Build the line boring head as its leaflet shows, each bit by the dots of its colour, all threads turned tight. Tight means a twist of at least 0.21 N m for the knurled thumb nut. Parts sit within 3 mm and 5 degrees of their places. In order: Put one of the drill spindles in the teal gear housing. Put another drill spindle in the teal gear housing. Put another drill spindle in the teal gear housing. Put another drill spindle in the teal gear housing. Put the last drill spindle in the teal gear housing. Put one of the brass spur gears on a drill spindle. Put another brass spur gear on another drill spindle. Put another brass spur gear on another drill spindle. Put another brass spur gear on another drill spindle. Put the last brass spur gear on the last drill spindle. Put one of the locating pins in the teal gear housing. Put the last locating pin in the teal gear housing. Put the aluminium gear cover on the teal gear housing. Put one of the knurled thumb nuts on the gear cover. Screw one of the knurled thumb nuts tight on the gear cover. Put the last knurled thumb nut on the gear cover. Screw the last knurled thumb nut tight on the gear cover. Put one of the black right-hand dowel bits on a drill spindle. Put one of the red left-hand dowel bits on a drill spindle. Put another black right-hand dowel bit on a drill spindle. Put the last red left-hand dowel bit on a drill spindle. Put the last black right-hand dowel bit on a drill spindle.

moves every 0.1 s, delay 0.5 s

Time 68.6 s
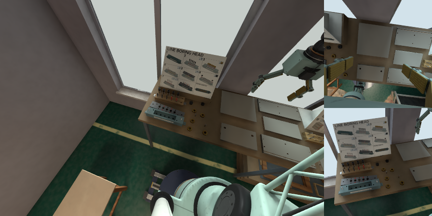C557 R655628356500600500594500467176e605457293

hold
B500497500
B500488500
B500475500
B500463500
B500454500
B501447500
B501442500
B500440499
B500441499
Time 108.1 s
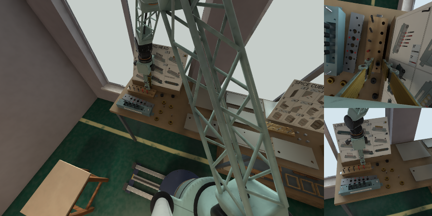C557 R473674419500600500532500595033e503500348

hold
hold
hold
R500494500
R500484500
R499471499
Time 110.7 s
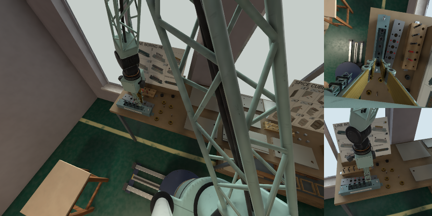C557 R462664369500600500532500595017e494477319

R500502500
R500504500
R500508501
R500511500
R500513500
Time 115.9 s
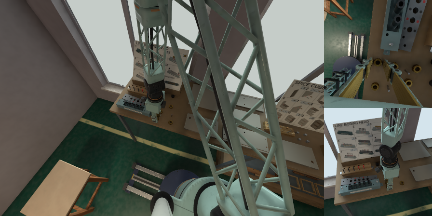C557 R491687352500600500532500595039e500486334

R495462502
R489455505
R476460511499498499500
R463471517499497499500
R453485522499497499500
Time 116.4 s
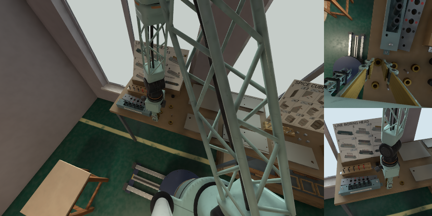C557 R491684352500600500532500595030e501485332

R449493523500497500500
R447498524500497502500
R448498524501497502500
R449498524501497502500
R449498523501497502500
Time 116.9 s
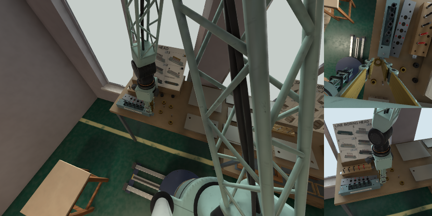C557 R478664358501600500529500596030e503471317

R450499523501497502500
R453501521501497503500
R464505517
R477509511502499502500
R489508505502499502500
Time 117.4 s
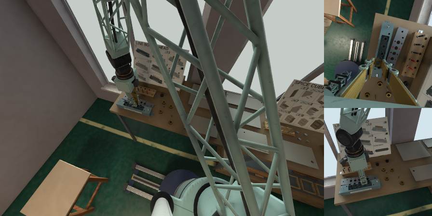C557 R451662370502600499524501597030e489479318

R497505501
R501503500
R501502500
R500503500
R500503500
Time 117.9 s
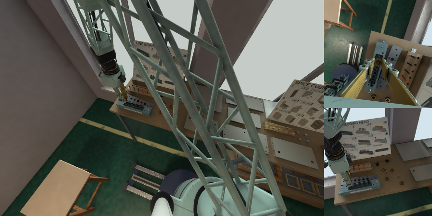C557 R431664379501600499520500598030e478488321

hold
hold
hold
hold
R500500500501500499500
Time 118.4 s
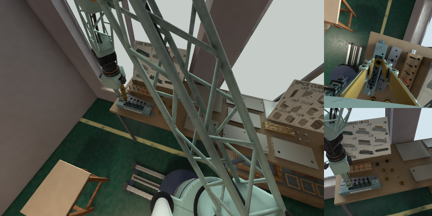C557 R431666379500600500520500598030e477489322

hold
R500501500
hold
R500502500
R500502500
R500503500
hold
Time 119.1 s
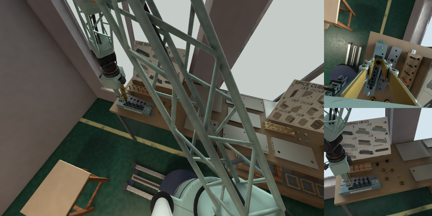C557 R431666379501600501520499598030e477489322

hold
hold
R500509500
R500519500499500501500
R500524500
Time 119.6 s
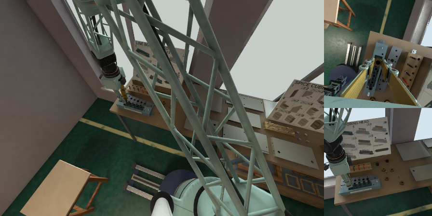C557 R431668379501600501520499598030e476490322

R500520500500500501510
R500511500
hold
hold
R500498500
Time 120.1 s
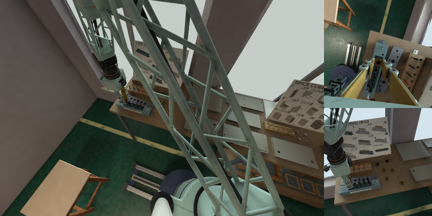C557 R431672379501600501520499598030e475493324

R500490500
R500477500
R501463500
R503456500499500500504
R511462501499502500500
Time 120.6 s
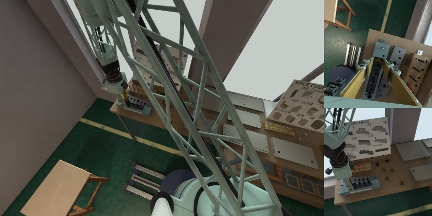C557 R431677379500600500520500598040e474496326

R522477503499505499500
R536496506499507499500
R546509507499509500500
R551515507499510500500
R552515507500510499500
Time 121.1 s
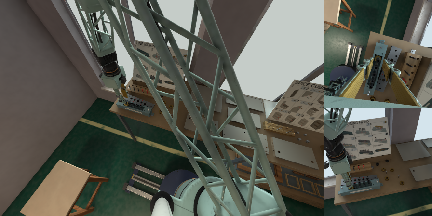C557 R432663379499600501520499598040e479487321

R552514508500510499500
R552515508500510499500
R552516507500510498500
R551515507500509498500
R552515507500509499500
